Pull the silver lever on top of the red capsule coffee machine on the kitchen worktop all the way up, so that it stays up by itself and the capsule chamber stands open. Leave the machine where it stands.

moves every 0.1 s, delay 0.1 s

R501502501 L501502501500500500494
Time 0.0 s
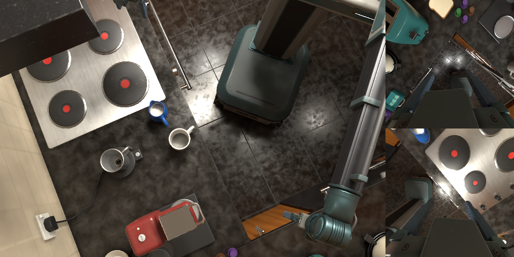C581 R447769388500600501407500536080e472707395 L580769219501600500406501535080e588707242

L493502503500498503500
L480501507500495508482
L465499511499492513500
L451496514499488518470
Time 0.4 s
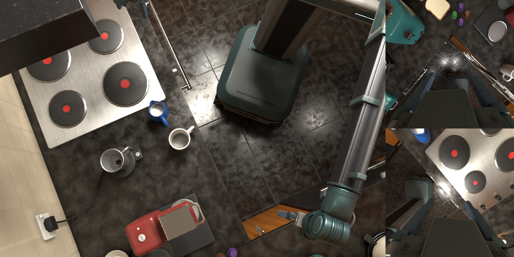C581 R447769388500600501407500536080e472707395 L569768222487599499404488527080e586707245

L444492515499486522500
L443488513499486523460
L445484510500485523500
L446481507500485523500
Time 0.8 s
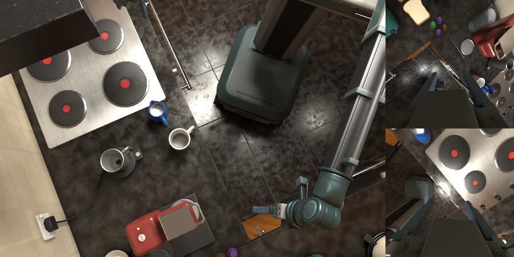C581 R447769388500600501407500536080e472707395 L544762227457590492410457507041e582707253

L449477505499485523500
L453473504499486523500
L456470502499486523500
L460468500499485523500
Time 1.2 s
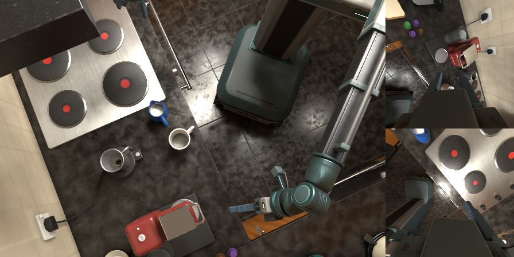C581 R447769388500600501407500536080e472707395 L526752228435574481426433492040e578707262

L466468499499486522500
L473470499499488520500
L481475498499490516500
L487482499499493511500
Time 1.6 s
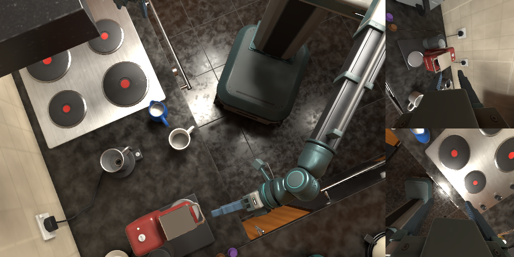C581 R447769388500600501407500536080e472707395 L514740227422554467449416481040e574707269

L493489500499496507500
hold
hold
L501501500
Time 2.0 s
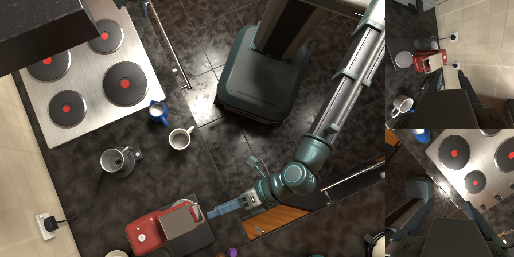C581 R447769388500600501407500536080e472707395 L511737226421549464455413480040e574707270

hold
hold
hold
L502502502
hold
L502502501
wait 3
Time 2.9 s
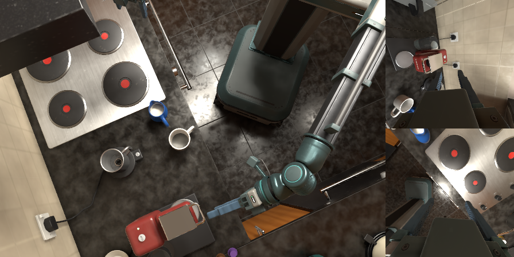C581 R447769388500600501407500536080e472707395 L512737227421549464455413480040e574707270

R501506501e500504500 L501506501e500504500
R501513501e500511500 L501513501e500511500
R501521500e500518500 L501520501e500518500
R501527500e500522500 L501526501e499522500
R501531501e500523500 L501531501e498523499
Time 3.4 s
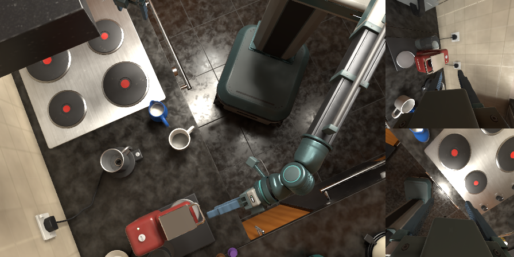C581 R447774388500600501407500536080e472714395 L512743227421549464455413480040e574714271

R501531501e500522500 L501530501e498522499
R501531501e500522500 L501528500e499522499
R501531500e500522500 L501527500e500522499
R501530500e500522500 L501526501e500522500
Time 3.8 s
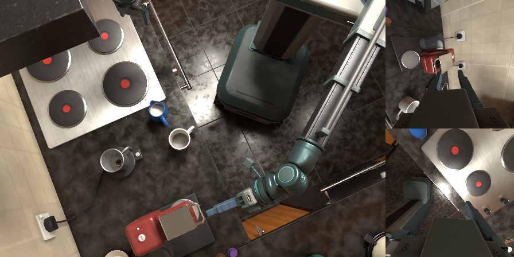C581 R447786388500600501407500536080e472724395 L512755227421551464454414479040e573724270

R501530501e500522500 L501526501e500522500
R501531501e500522500 L501527501e500522500
R501529501e500522500 L501525501e500522500
R501524500e500522500 L501520501e502522501
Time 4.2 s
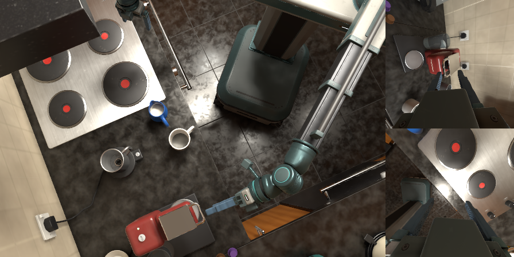C581 R447796388500600501407500536080e472734395 L512765227421550464454414480040e573734270

R501516501e500514500 L501513500e502514500
hold
hold
hold
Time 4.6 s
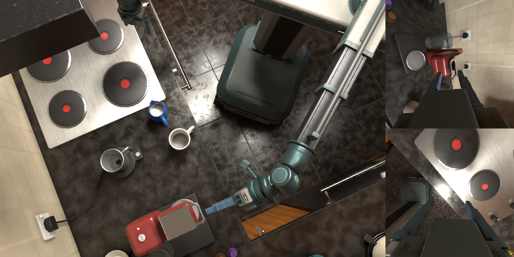C581 R447799388500600501407500536080e472737395 L512767227421549464455413480040e574737270

L501501501
hold
L498503500500500500493
L492505499501500499500
L487508498502500497484
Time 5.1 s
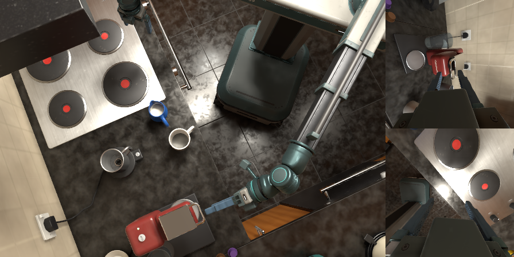C581 R447799388500600501407500536080e472737395 L510768226421550464455413480035e572737270

L483511497502500496500
L484511496502500495496
L489509496502500496500
L495507498
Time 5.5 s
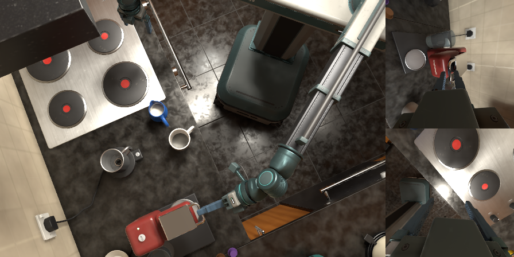C581 R447799388500600501407500536080e472737395 L503772224424556466449417477020e564737266

L498504500
hold
L501502501500500500500
L501502501500500500488
hold
